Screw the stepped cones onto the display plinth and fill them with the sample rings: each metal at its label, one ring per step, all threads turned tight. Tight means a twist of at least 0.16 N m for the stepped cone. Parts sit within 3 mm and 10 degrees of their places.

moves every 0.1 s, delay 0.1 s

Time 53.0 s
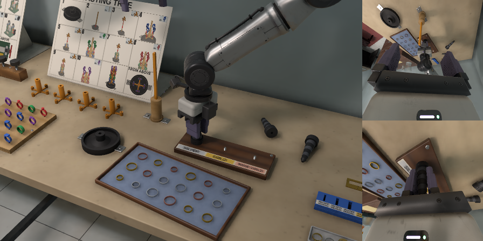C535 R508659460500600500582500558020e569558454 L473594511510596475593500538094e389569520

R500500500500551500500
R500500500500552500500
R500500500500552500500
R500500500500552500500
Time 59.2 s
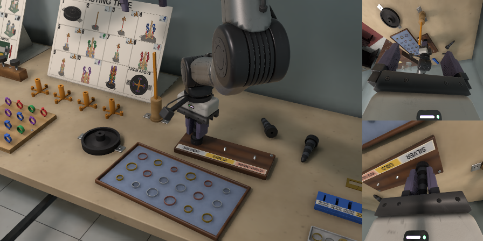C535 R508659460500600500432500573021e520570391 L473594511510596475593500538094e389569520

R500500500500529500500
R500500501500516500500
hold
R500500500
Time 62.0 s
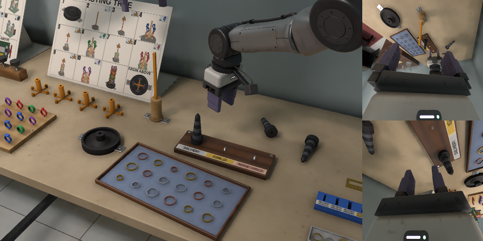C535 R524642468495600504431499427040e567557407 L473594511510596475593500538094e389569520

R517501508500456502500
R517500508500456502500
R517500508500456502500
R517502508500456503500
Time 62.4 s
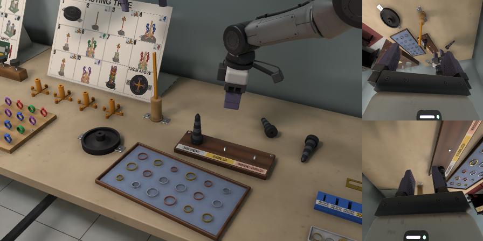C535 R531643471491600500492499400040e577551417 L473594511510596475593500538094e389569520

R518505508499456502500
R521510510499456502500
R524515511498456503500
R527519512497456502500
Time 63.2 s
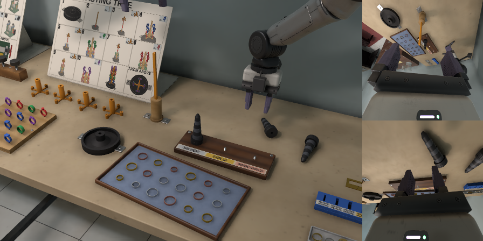C535 R553656481496599483597500477040e581549443 L473594511510596475593500538094e389569520

R515511507498475500500
R508506503499487500500
hold
hold
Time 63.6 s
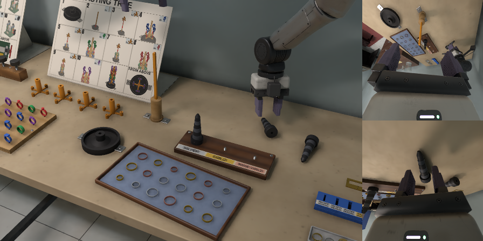C535 R559660483501598481600500508040e579550447 L473594511510596475593500538094e389569520

hold
hold
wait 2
R500509500500500500494
R499519500
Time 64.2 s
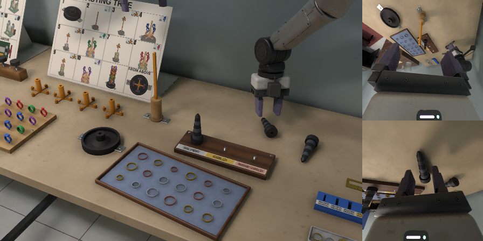C535 R559660483502598481600500508040e579550447 L473594511510596475593500538094e389569520

R497523499500499500500
R498520499
R500512499
hold
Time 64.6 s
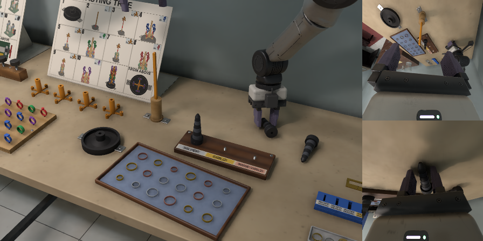C535 R558669483502598481600500509034e573556450 L473594511510596475593500538094e389569520

hold
R500500501500500500466
R500500501
hold
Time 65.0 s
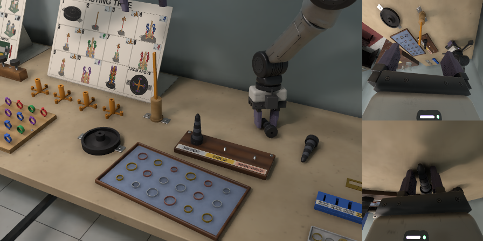C535 R558670483502598481600500509028e573556450 L473594511510596475593500538094e389569520

hold
hold
hold
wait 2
R500489500502500500500
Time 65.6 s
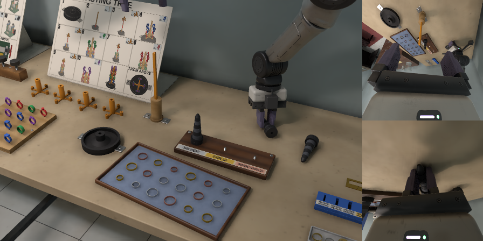C535 R558670483502598481600500509018e573556450 L473594511510596475593500538094e389569520

R499476500505501500500
R498463497508504500500
R492457493511506500500
R484463484517510499500
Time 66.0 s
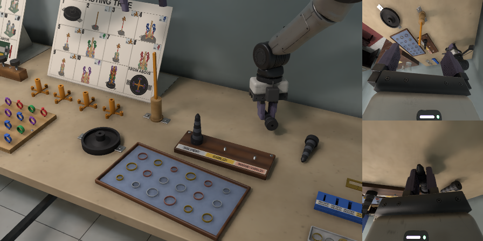C535 R558660483502599488600499506018e580549444 L473594511510596475593500538094e389569520

R477471477523515498500
R472477472525517497500
R471479472525516497500
R473483475526514496500
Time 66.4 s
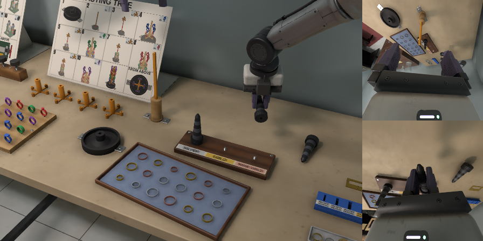C535 R547645473508597522598496483018e584543419 L473594511510596475593500538094e389569520

R476488477527512495500
R478491479528511494500
R482495482528508493500
R485499485529505490500e469519475
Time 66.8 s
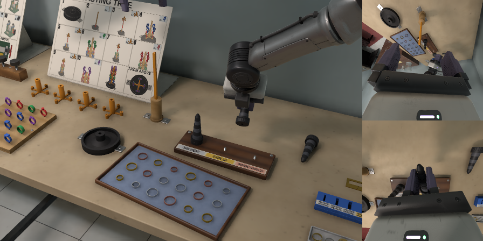C535 R538640465520583552594498467018e577546404 L473594511510596475593500538094e389569520

R486501486531503488500e466523483
R484502484535503486500e456529487
R482503481538504484500e447534493
R482506483534504486500
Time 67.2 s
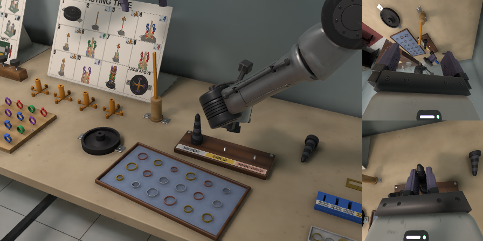C535 R531640457538539584591499459018e556560396 L473594511510596475593500538094e389569520

R486512487527503489500
R493517492515501493500
R497519497
R500513500
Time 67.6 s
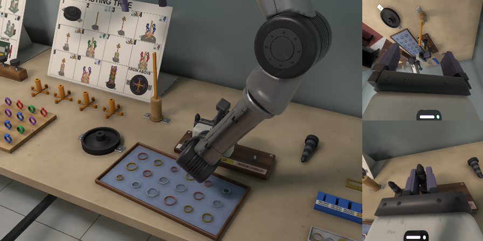C535 R526646452543504590590500456018e538570401 L473594511510596475593500538094e389569520

hold
hold
hold
hold
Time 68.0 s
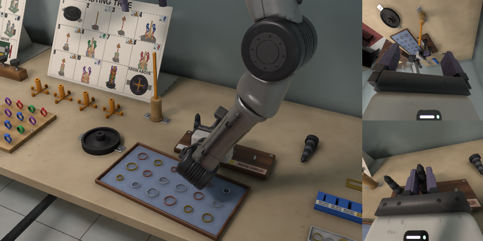C535 R526648452544504590590500456018e537571401 L473594511510596475593500538094e389569520

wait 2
R502503499500500501500
R503505498500501502500
R502505499
R500505500
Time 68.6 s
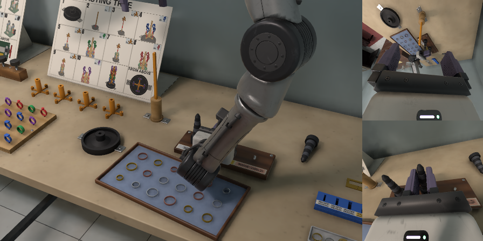C535 R527649452544505590590501456018e537571402 L473594511510596475593500538094e389569520

R500504500
R500505501
R500506501
hold
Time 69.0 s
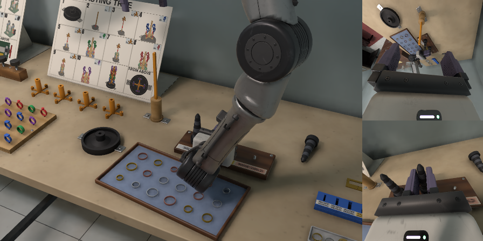C535 R527650452545503589589501455018e535572403 L473594511510596475593500538094e389569520

hold
hold
R499504502
R500503504
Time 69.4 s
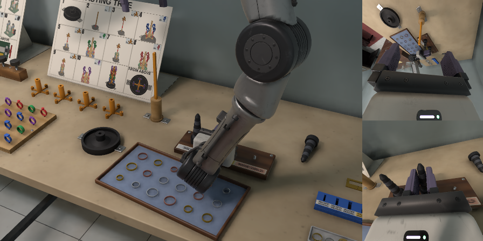C535 R527650452545504589589501455018e535572403 L473594511510596475593500538094e389569520

R499502504
R498502503
R496502501
R496502500
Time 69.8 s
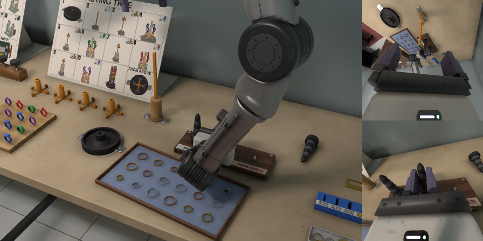C535 R527650452545504589589500455018e536572402 L473594511510596475593500538094e389569520

R496502499
R497502497
R497502496
R498502495
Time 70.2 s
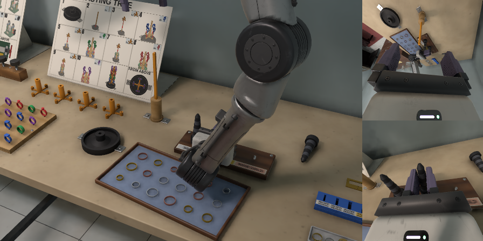C535 R527650452545504589589501455018e535572403 L473594511510596475593500538094e389569520

R500501495
R501500496
R502500497
R503500498
